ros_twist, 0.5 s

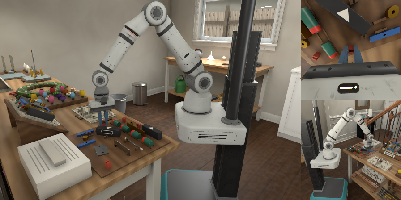R 534 158 24, 0 0 -100, 88 47 0, 16. Base. Camera 257 1040 459, 5 -94 -33, -100 -6 0

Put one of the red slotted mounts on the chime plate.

twist: {linear: {x: 0.000, y: 0.000, z: 0.023}, angular: {x: 0.00, y: 0.00, z: 0.00}}
gripper: {position: 0.000}
cmd_vel: {linear: {x: 0.000, y: 0.000}, angular: {z: 0.000}}
